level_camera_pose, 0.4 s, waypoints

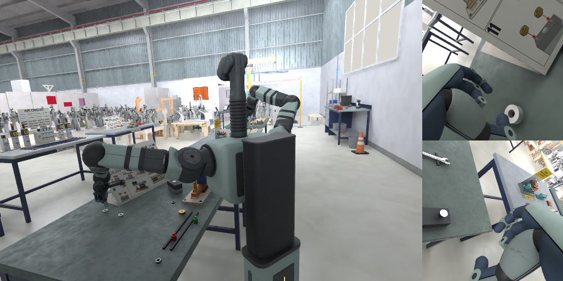R 205 204 1438, 0 100 0, -35 0 94, 26, tips 13 13 91, 13 66 91, 5 37 62, -8 34 55. L -551 484 995, -1 100 2, 66 2 -75, 22, tips 13 -15 90, 14 -63 92, 5 -37 63, -8 -34 56. Base. Camera 518, -1 19 98, 100 6 0
R551551609500600500465500594026t500500500i500500500m500500500r500500500 L362621499499600502566502425022t500500500i500500500m500500500r500500500 B500500500

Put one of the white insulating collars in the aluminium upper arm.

L364628497500600501565501424022t500499500i500499500r500500499
